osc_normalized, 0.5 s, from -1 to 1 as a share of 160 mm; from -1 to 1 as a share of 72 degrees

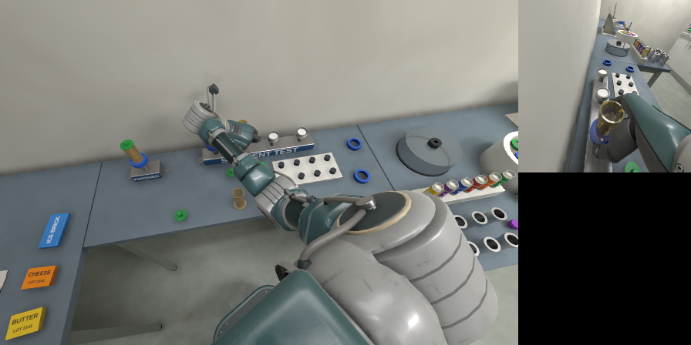R 562 -339 94, 30 -29 -91, -72 -69 -1, 48, tips 12 11 124, 25 72 125, 7 75 126, -10 42 56, -22 42 51. Base. Head -38 58. Camera 109 -46 710, 42 -33 -85, -62 -78 0

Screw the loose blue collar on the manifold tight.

[0.003, -0.004, -0.004, -0.006, -0.012, 0.621, -0.24, 0.013, -0.037, -0.001, 0.001, 0.071, 0.001, -0.006, 0.052, 0.000, 0.004, -0.003, 0.016, 0.004, 0.001, 0.007, 0.000, 0.000, 0.000, 0.000, 0.000]
